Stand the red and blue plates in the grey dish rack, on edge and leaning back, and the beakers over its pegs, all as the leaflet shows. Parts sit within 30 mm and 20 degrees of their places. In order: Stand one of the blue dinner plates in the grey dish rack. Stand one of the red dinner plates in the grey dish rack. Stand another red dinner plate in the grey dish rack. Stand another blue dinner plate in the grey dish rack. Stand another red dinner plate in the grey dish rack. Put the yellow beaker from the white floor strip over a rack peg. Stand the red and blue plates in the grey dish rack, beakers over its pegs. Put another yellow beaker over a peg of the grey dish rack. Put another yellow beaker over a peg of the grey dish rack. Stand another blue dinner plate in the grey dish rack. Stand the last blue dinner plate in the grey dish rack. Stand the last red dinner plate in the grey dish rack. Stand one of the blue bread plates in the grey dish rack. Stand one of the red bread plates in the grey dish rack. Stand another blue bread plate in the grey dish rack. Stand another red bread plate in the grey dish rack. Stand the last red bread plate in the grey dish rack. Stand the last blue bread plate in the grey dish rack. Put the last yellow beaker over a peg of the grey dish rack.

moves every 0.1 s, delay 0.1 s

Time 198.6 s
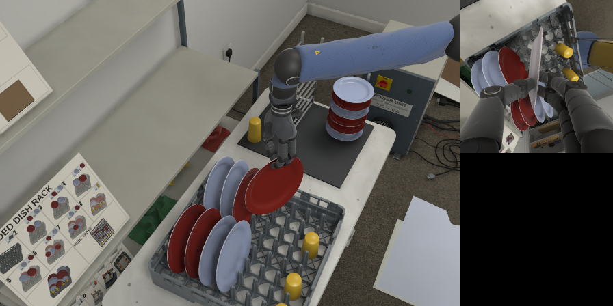C549 R531785493499598481561486422000t500488674i515508677m485506678e640675495

R482497503505473502500e471488489
R484497503504476502500e475490490
R488497502503482502500e481493492
R491498502502488501500
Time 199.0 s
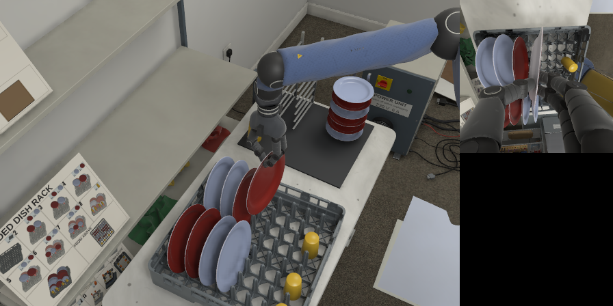C549 R523784495502599488586492449000t500488674i515508677m485506678e628670490

hold
hold
R500498498501500501500t500515494
R500498498
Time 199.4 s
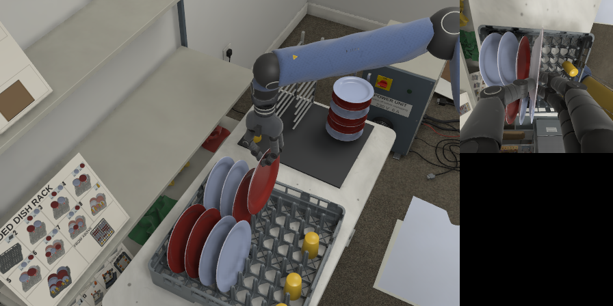C549 R522784496503599489589493456000t500488674i515508677m485506678e625668488

hold
hold
hold
hold
R501499497
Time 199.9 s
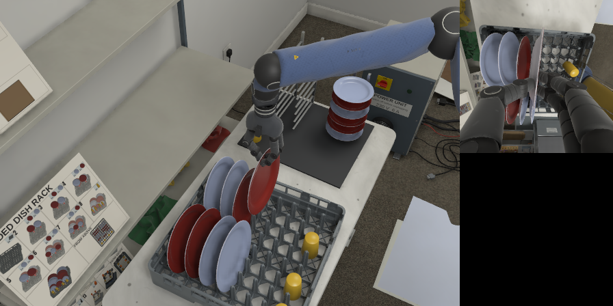C549 R522784496502599490590494456000t500487674i515507677m485506678e626668488

hold
hold
R500497499
hold
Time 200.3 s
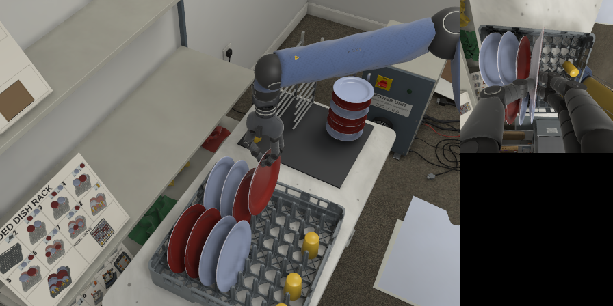C549 R522785495502599490590494456000t500487674i515507677m485505678e626668489

R501502498500499500500
R503511498500497500500
R504522498500496501500
R504532498
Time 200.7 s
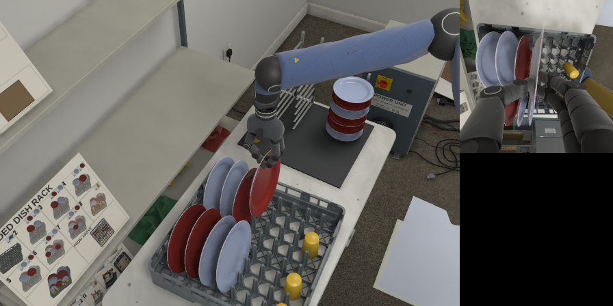C549 R523788495502599489591494458000t500487674i515507677m485506678e626669489

R503538498
R503540497
R502534497e494520506
R501524497
